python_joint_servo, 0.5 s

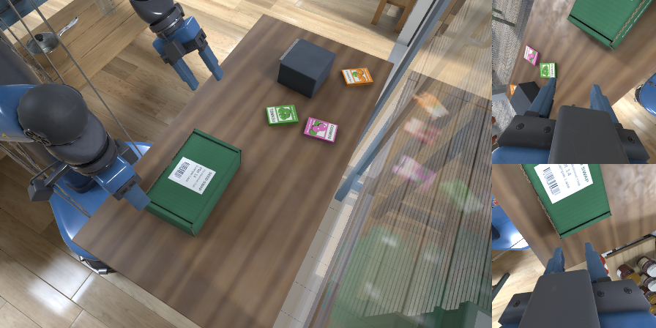R joints -14 5 104 -1 -99 -64, 486 -123 134, 17 2 -99, 96 -21 16, 38. L joints -8 -17 120 -5 -69 -61, 451 182 141, 57 0 -82, -77 -35 -53, 60. Torso joints 832. Base. Camera 764 -230 668, -21 43 -88, 88 48 3
right.servo_j([-0.236, 0.086, 1.812, -0.019, -1.731, -1.125])
right.gripper.move(0.038)
left.servo_j([-0.133, -0.296, 2.096, -0.080, -1.201, -1.072])
left.gripper.move(0.060)
torso.move(0.832)
base.move(0.000, 0.000, 0.000)

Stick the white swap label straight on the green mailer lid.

right.servo_j([-0.094, -0.007, 1.949, -0.018, -1.682, -1.149])
right.gripper.move(0.060)
left.servo_j([-0.134, -0.296, 2.094, -0.082, -1.200, -1.071])
